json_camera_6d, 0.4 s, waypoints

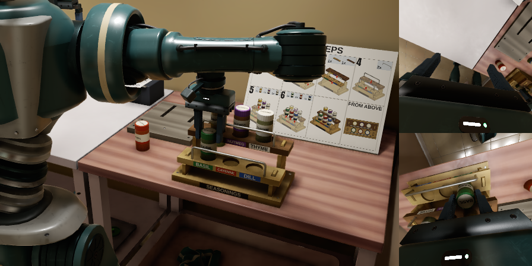R 24 6 1105, -2 90 45, -91 -20 36, 44. L -402 -289 1291, -2 89 45, 99 9 -14, 110. Base. Camera 1446, 2 -89 -45
{"right": {"position": [0.024, 0.006, 1.105], "rotation": [-0.407, 0.400, -0.821, -0.913, -0.196, 0.358], "gripper": 0.044}, "left": {"position": [-0.402, -0.289, 1.291], "rotation": [0.160, -0.441, 0.883, 0.987, 0.086, -0.136], "gripper": 0.110}, "base": [0.000, 0.000, 0.000]}

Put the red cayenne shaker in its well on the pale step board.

{"right": {"position": [0.021, -0.019, 1.094], "rotation": [-0.407, 0.408, -0.817, -0.913, -0.196, 0.357], "gripper": 0.049}, "left": {"position": [-0.402, -0.289, 1.291], "rotation": [0.160, -0.440, 0.883, 0.987, 0.086, -0.136], "gripper": 0.110}, "base": [-0.001, 0.000, 0.000]}
